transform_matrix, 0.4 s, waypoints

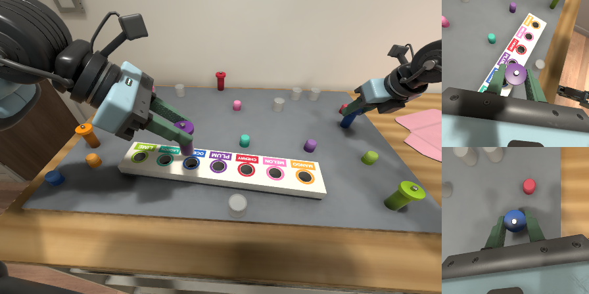R 709 -278 68, 47 16 -87, 29 -96 -2, 35. L 446 120 160, 24 -67 -71, -94 -35 0, 35. Base. Head 10 46. Camera 219 14 368, 68 12 -72, 17 -98 0
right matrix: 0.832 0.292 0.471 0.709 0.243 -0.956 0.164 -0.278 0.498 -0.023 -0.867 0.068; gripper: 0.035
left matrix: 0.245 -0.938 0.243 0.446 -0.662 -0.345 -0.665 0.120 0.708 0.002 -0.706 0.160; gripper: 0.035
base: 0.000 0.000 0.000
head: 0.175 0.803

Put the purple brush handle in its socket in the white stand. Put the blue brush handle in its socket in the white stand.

right matrix: 0.838 0.282 0.468 0.709 0.234 -0.959 0.159 -0.278 0.494 -0.023 -0.869 0.068; gripper: 0.000
left matrix: 0.244 -0.938 0.245 0.465 -0.662 -0.346 -0.665 0.069 0.708 0.000 -0.706 0.155; gripper: 0.000
base: -0.001 0.000 0.000
head: 0.175 0.801
